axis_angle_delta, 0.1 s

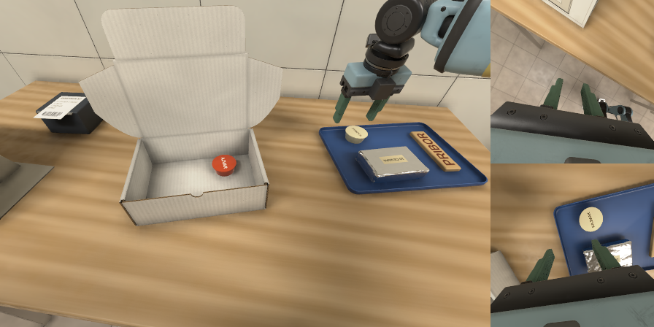R 626 -347 910, 14 -1 -99, -7 -100 0, 72. L 332 462 948, 35 -2 -94, -1 -100 1, 36. Base. Head -10 45. Camera 227 -14 1201, 70 -12 -71, -17 -98 0

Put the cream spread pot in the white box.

right position: 3.2 -5.0 -1.2; rotation: -0.25 -0.23 -0.94 0.8
left position: 0.0 0.0 0.0
base: 0.0 0.0 0.0
